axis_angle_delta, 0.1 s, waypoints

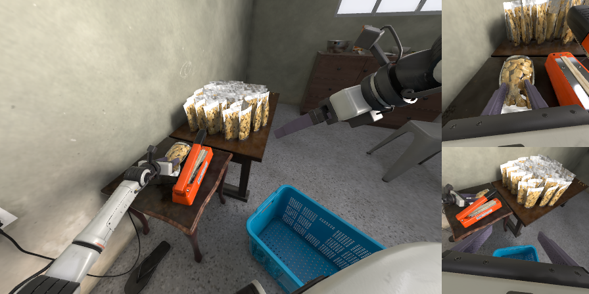R 394 -369 795, 68 2 -73, 7 -100 4, 128. L 746 -17 496, 75 -42 -51, -49 -87 0, 51. Head -23 38. Camera 149 -34 999, 73 -31 -61, -39 -92 0

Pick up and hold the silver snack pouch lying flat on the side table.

right position: 0.0 0.0 0.1
left position: -1.3 1.1 0.2; rotation: 0.92 -0.08 -0.38 2.3; gripper: 6.0
